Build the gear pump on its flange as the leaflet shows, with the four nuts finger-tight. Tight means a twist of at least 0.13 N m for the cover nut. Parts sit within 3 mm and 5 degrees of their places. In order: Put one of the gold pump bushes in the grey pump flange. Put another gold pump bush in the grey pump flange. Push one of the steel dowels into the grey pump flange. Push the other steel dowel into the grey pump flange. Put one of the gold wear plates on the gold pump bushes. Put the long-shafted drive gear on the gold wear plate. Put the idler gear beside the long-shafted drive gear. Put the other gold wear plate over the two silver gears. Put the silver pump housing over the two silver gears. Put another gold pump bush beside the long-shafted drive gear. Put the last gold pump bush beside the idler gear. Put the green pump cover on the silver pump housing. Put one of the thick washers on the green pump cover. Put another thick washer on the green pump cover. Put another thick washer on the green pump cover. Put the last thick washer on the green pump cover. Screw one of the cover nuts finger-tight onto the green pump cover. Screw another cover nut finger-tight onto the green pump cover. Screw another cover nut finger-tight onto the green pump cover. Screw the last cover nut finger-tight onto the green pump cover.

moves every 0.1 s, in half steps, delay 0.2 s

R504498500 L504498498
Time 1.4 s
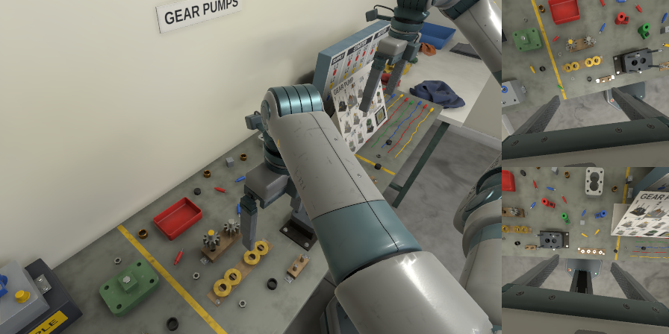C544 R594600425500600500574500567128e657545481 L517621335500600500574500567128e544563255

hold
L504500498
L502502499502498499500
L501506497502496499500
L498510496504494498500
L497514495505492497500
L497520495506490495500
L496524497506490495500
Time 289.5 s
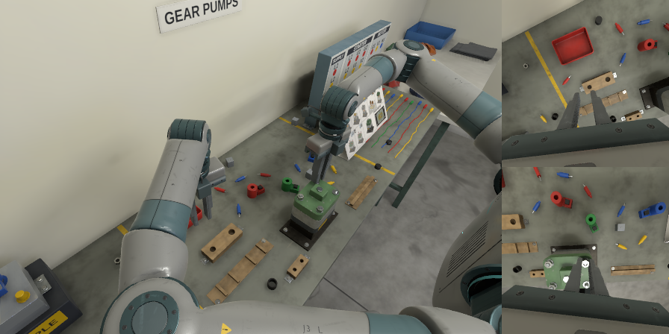C544 R560657403501600500591499542016e624584458 L475654362500600500584499554027e477591277

R501502497500636500500
R501502497500636500500
R501502497500636500500e499488498
R501502497501636502500
R501502497501636502500
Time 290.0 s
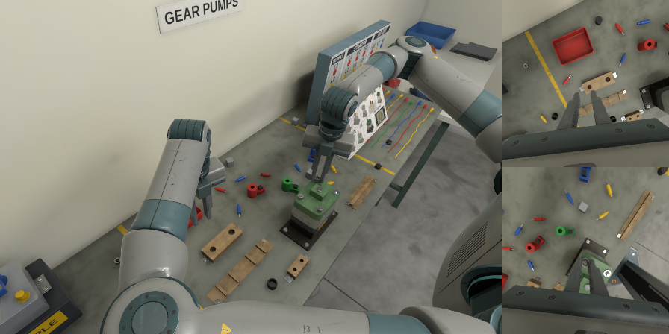C544 R560657403501600500584500446016e624581457 L475654362500600500584499554027e477591277

R501502497501634502500e498488496
R501502497500634500500
R501502497500636500500
R501502497500636500500e498486496
R501502497501636502500
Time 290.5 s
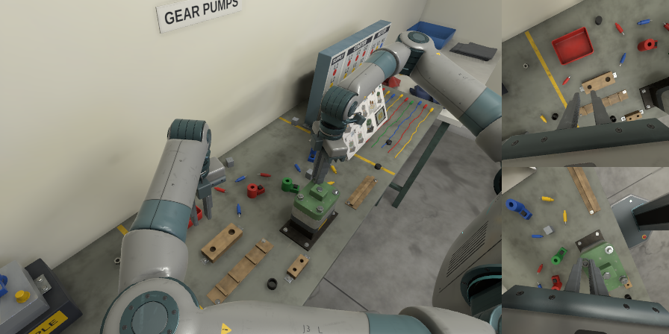C544 R560657403500600500490500401016e624578457 L475654362500600500584499554027e477591277

R501502497500636500500
R501502497500636500500
R501502497500636500500e495484494
R501502497500636500500
R501502497500628500500
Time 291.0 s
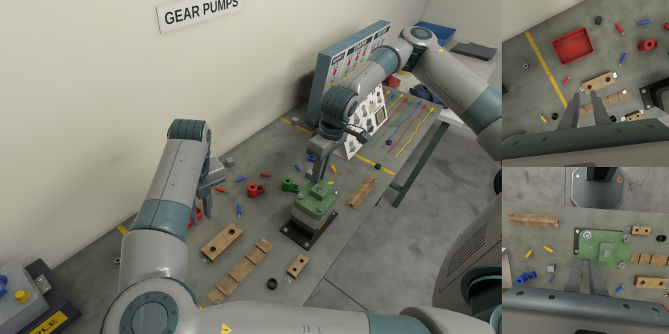C544 R560657403500600500415500447016e624574456 L475654362500600500584499554027e477591277

R501502497500590500500
R501502497500548500500
hold
hold
hold
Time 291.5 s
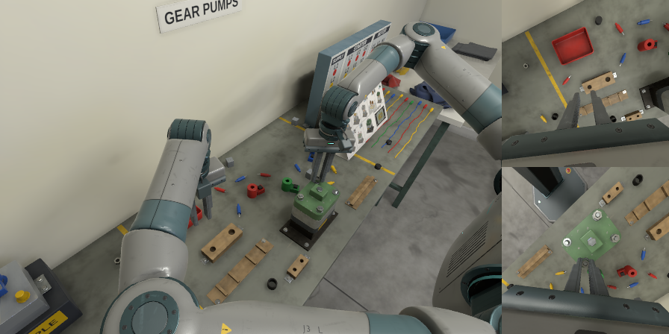C544 R560657403500600500400500504016e624572455 L475654362500600500584499554027e477591277

hold
R502498499
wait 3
R501500497500498500511
R501502497500492500500
R501502497500468500500
R502500499500438500500
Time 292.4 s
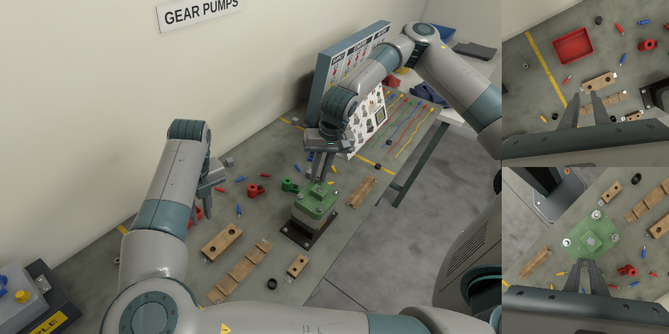C544 R560657403500600500400500504027e624572455 L475654362500600500584499554027e477591277

R502498499500406500500
R502498499500382500500e501518506
R502498499500370500500
R504498498500364500500
R504498498498362501500e500520504
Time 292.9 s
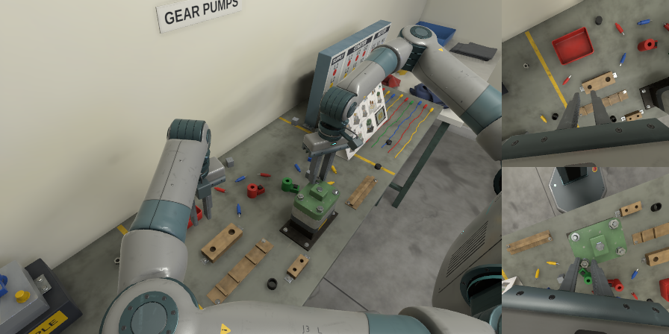C544 R560657402501600500421501439027e624575456 L475654362500600500584499554027e477591277

R504500498498362501500
R503500501500362500500
R502500499501362502500e499518503
R502498499500362500500
R502498499500364500500
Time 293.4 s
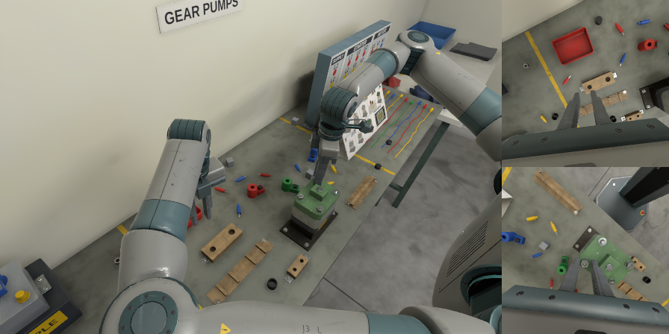C544 R560657402500600500501500400027e624579457 L475654362500600500584499554027e477591277

R502498499500364500500
R502498499498362501500e502514504
R504500500500362500500
R503498501500362500500
R502498499500362500500
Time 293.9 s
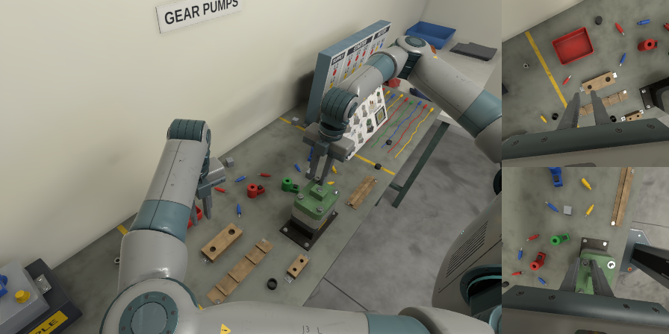C544 R560657402500600500586500450027e624582457 L475654362501600500584499554027e477591277

R502498499500362500500e496516500
R502500499500362500500
R504498500500362500500
R504498500500362500500e498516501
R502498499500362500500
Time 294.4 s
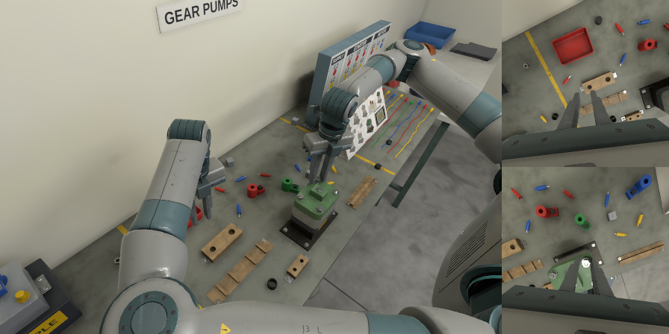C544 R560657402500600500587500549027e624585458 L475654362501600500584499554027e477591277

R502500499500364500500e495510498
R502500499500364500500
R502498499500362500500
R502498499500370500500
R502498499500408500500
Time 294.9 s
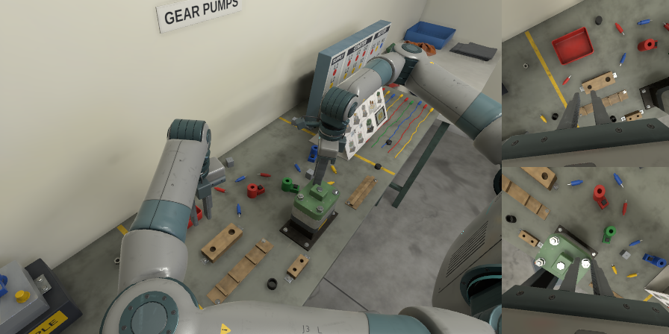C544 R560657402500600500504500600027e624588458 L475654362501600500584499554027e477591277

R502498499500452500500
hold
hold
hold
hold
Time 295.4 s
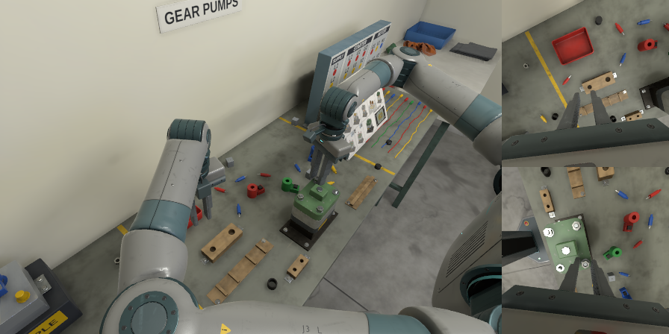C544 R559657402500600500454500589027e623589458 L475654362500600500584499554027e477591277

hold
hold
R504500500
hold
hold
R504498500
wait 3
R502498499500502500473e500494500
R502498499500508500500
R504498498500532500500
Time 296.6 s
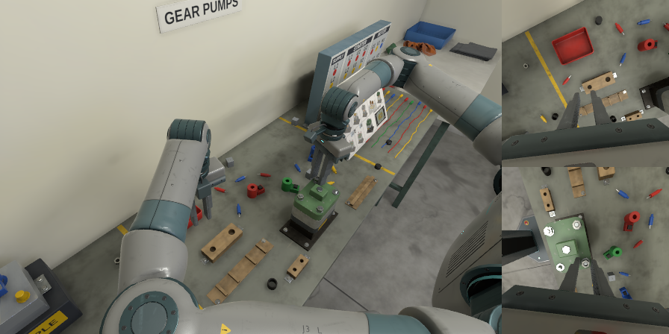C544 R560657403500600500454500589027e624589458 L475654362500600500584499554027e477591277

R504498498501562502500
R504498498501594502500
R504498498500618500500e499490498
R504498498500630500500
R504498498500636500500
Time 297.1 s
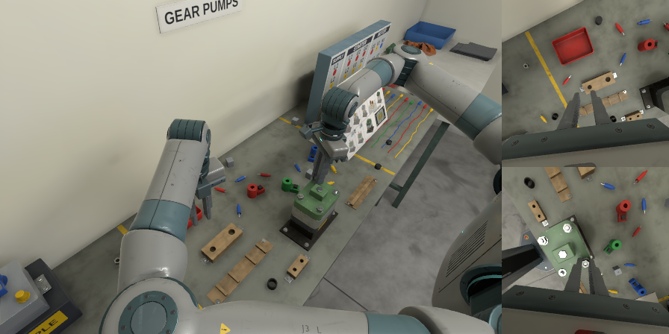C544 R560657403500600500493500600016e624588458 L475654362501600500584499554027e477591277

R502498499500636500500
R502498499500638500500e496492497
R502498499500638500500
R504498498500638500500e499488498
R504498498500638500500
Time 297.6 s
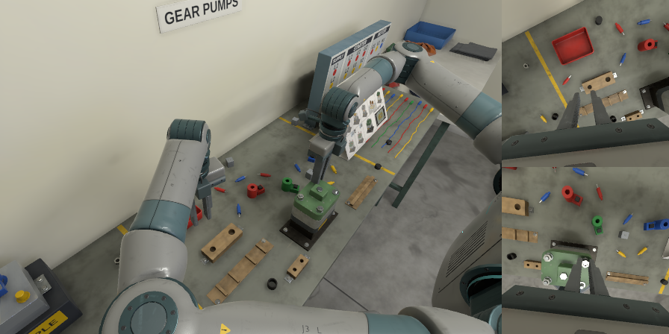C544 R560657403500600500581500559016e624585458 L475654362500600500584499554027e477591277

R504498498500638500500e498484496
R504498498500638500500
R504498498500638500500
R504498498500638500500
R504498498500638500500e499490498
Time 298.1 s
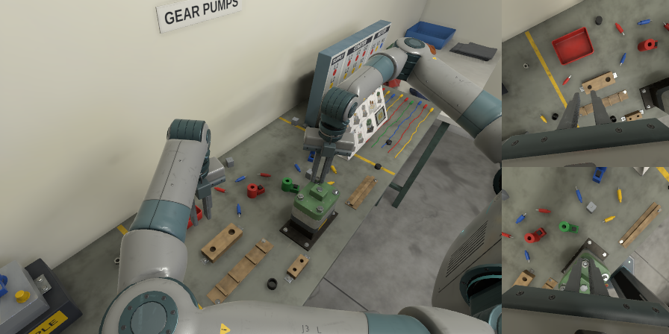C544 R560657403500600500587500451016e624582457 L475654362501600500584499554027e477591277

R504498498500638500500
R504498498500638500500e498484496
R504498498500638500500
R504498498500638500500
R504498498500638500500e497484495
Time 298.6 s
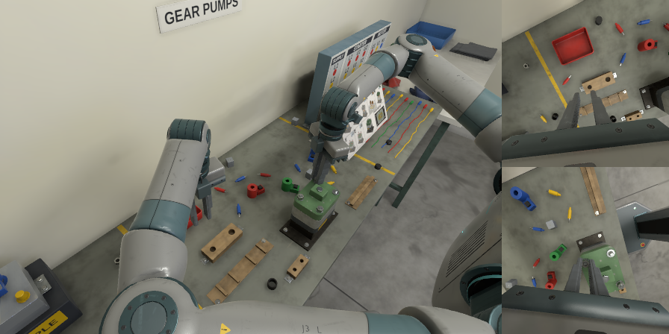C544 R560657403500600500513500401016e624579457 L475654362501600500584499554027e477591277

R504498498500638500500
R504498498500636500500
R504498498500636500500
R504498498500638500500e494482492
R504498498500630500500
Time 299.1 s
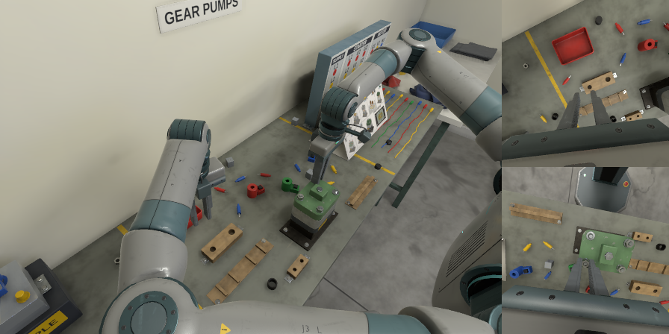C544 R560658403500600500422500438016e624576456 L475654362501600500584499554027e477591277

R504498498500592500500
R504498498500548500500
hold
hold
hold
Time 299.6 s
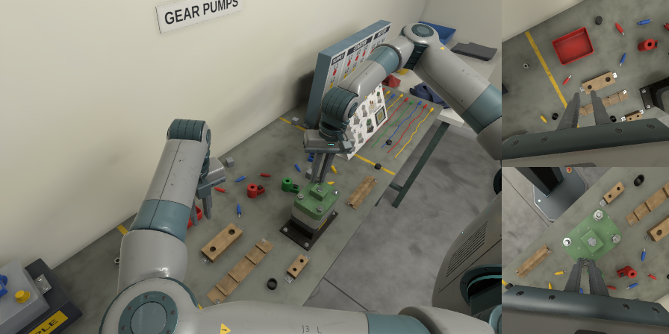C544 R560658403500600500400500504016e624573456 L475654362501600500584499554027e477591277

hold
R504498498500498500511
R504498498500490500500
R502498499500466500500
R502500499500438500500
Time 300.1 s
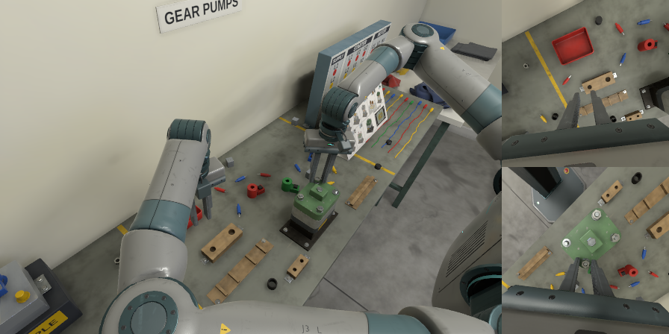C544 R560657403500600500400500503027e624573456 L475654362500600500584499554027e477591277

R502500499500406500500
R502498499500382500500e496514502
R502498499500370500500
R502498499500364500500
R502498499500362500500
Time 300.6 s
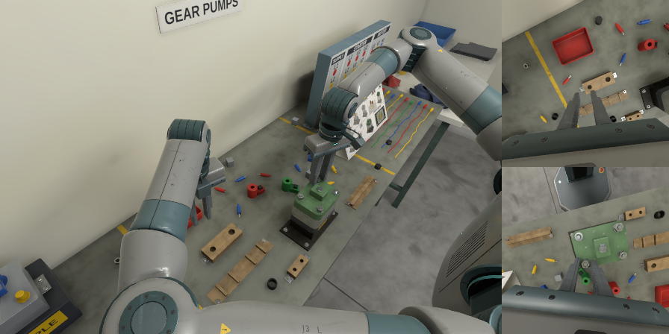C544 R560658403500600500421500439027e624575456 L475654362501600500584499554027e477591277

R503498501500362500500e500520504
R503498501500362500500
R502500499498364501500
R504500498500362500500e499516503
R502498499500362500500
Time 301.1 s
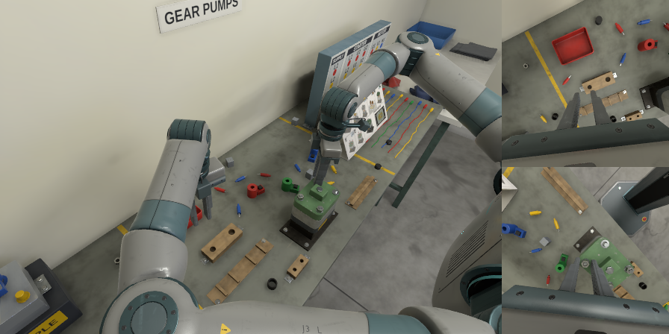C544 R560658402500600500512500401027e624580457 L475654362501600500584499554027e477591277

R502498499500362500500
R502498499498362501500e498514501
R504500500500362500500
R503498501500362500500
R504498498500364500500
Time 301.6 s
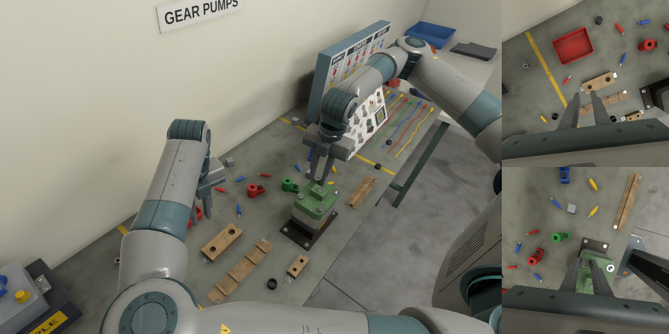C544 R560658403500600500591500459027e624582458 L475654362501600500584499554027e477591277

R502498499500364500500
R502500499500362500500e498512501
R502498499500362500500
R502498499500362500500
R502498499500362500500
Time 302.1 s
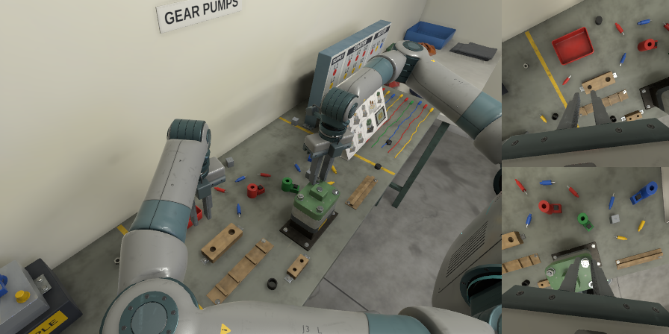C544 R560658402500600500576500565027e624585458 L475654362501600500584499554027e477591277

R503500501500362500500e498514501
R503498501500362500500
R504498498500362500500
R504498498500370500500
R502498499500408500500e497504499
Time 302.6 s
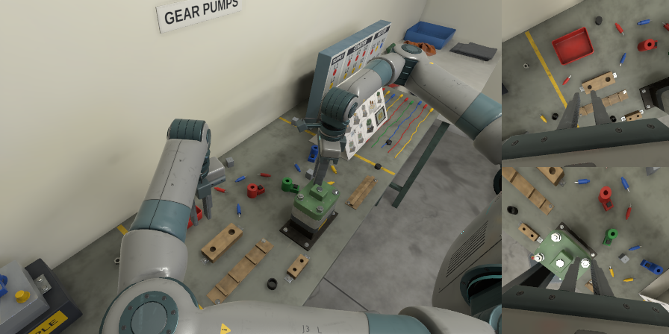C544 R560658403500600500483500598027e624588458 L475654362500600500584499554027e477591277

R502498499
R502498499500484500500
hold
hold
hold
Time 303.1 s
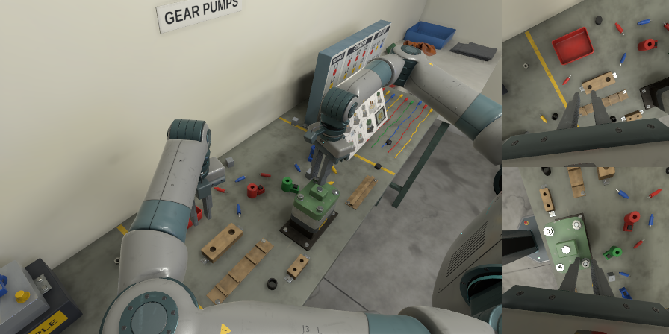C544 R560657403500600500454500589027e624588458 L475654362501600500584499554027e477591277

R502500499500502500473
R502498499500510500500
R502498499500534500500
R504498498500562500500
R504498498500594500500
R504498498500616500500
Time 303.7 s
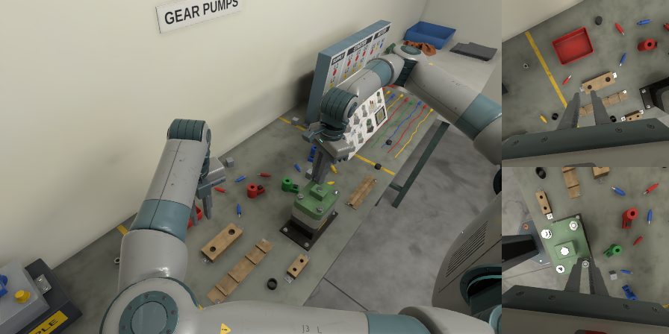C544 R560658403500600500470500595016e624588458 L475654362500600500584499554027e477591277

R504500498500630500500e499490498
R504500498500636500500
R504500498500638500500
R504500498500638500500
R504500498500638500500e499490498
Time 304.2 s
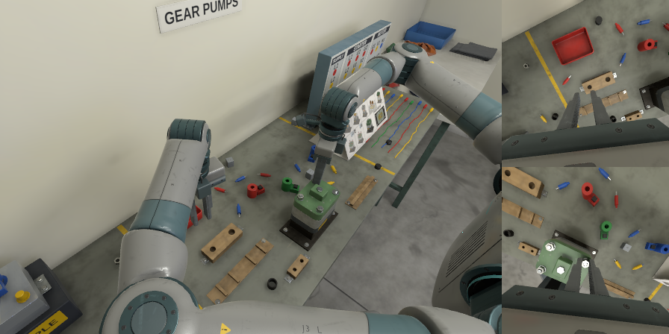C544 R560658403500600500559500581016e624586458 L475654362500600500584499554027e477591277

R504500498500638500500
R504500498500638500500
R504500498500638500500e496488495
R504500498500638500500
R504500498500638500500
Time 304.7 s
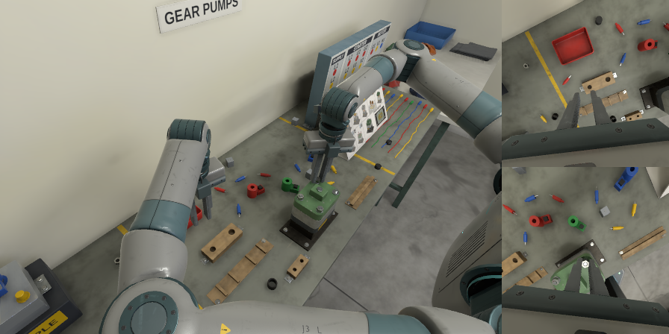C544 R560658403500600500600500490016e624584458 L475654362501600500584499554027e477591277

R504500498500638500500
R504498498500638500500e496490495
R504498498500638500500
R504500498500638500500e498484496
R504500498500638500500
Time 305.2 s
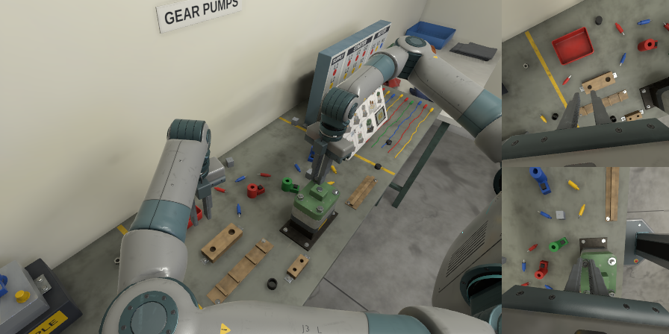C544 R560658403500600500533500406016e624581457 L475654362501600500584499554027e477591277

R504498498500636500500
R504500498500636500500e498486496
R504500498500638500500
R504498498500638500500
R504498498500638500500e498484496
